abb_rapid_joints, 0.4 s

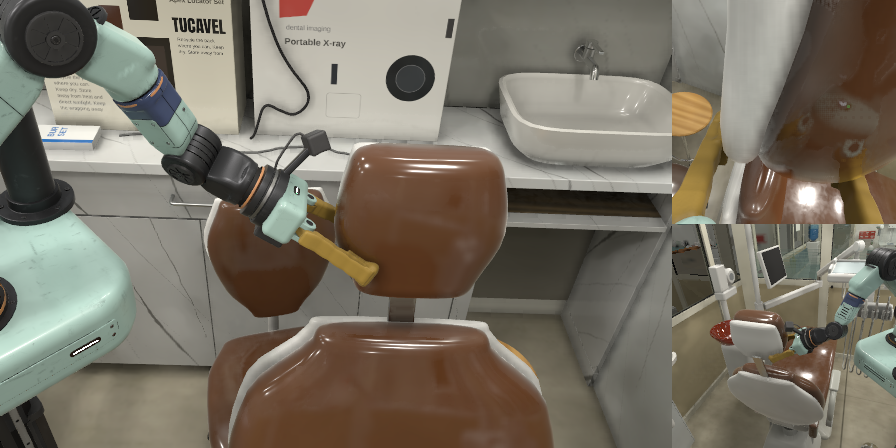R joints -80 35 118 57 -42 -37, 259 386 1192, 66 55 -50, 70 -69 16, 86. Torso joints 950. Camera 618 -46 1678, -53 57 -63, 71 71 5
MoveAbsJ [-79.9,35.0,118.4,56.6,-41.8,-36.8], vmax, fine, tool0;
g_MoveTo 85.6;
Set_torso [950.1];

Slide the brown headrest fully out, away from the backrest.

MoveAbsJ [-82.2,28.8,114.9,68.3,-38.7,-50.2], vmax, fine, tool0;
g_MoveTo 77.0;
Set_torso [951.1];
